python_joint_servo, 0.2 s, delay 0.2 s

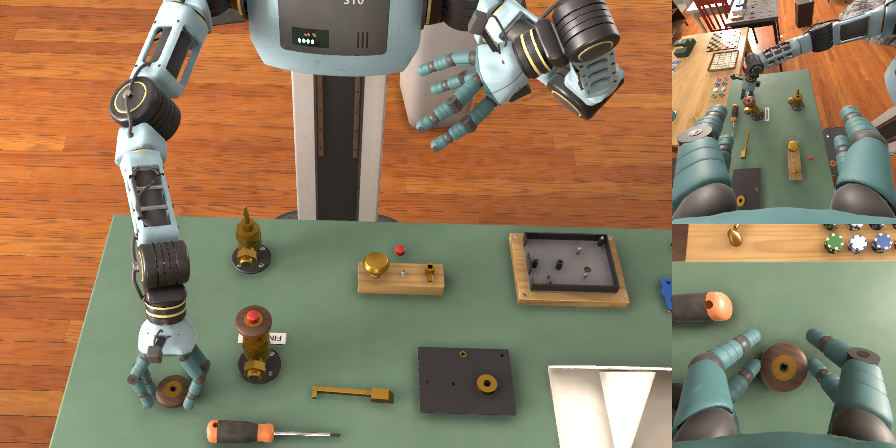R joints 69 19 -67 44 53 -57 113, 730 -207 26, 51 2 -86, 5 -100 0, 46, tips 19 -32 131, 19 30 131, -19 34 131, -19 -34 131. L joints 79 45 -30 88 -63 100 -128, 470 165 424, 6 -81 -59, -99 1 -11, 112, tips 19 66 131, 19 -66 131, -19 -66 131, -19 66 131. Torso joints 695. Base. Camera 1310 91 1159, -64 -4 -77, -8 100 1
right.servo_j([1.203, 0.334, -1.166, 0.773, 0.929, -1.000, 1.967])
right.gripper.move(0.046)
right.move_thumb(0.019, -0.032, 0.131)
right.move_index(0.019, 0.030, 0.131)
right.move_middle(-0.019, 0.034, 0.131)
right.move_ring(-0.019, -0.034, 0.131)
left.servo_j([1.387, 0.787, -0.517, 1.538, -1.096, 1.743, -2.240])
left.gripper.move(0.112)
left.move_thumb(0.019, 0.066, 0.131)
left.move_index(0.019, -0.066, 0.131)
left.move_middle(-0.019, -0.066, 0.131)
left.move_ring(-0.019, 0.066, 0.131)
torso.move(0.695)
base.move(0.000, 0.000, 0.000)

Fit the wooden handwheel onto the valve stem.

right.servo_j([1.219, 0.368, -1.157, 0.844, 0.933, -1.051, 1.978])
right.gripper.move(0.029)
right.move_thumb(0.019, -0.030, 0.131)
right.move_middle(-0.019, 0.029, 0.131)
right.move_ring(-0.019, -0.029, 0.131)
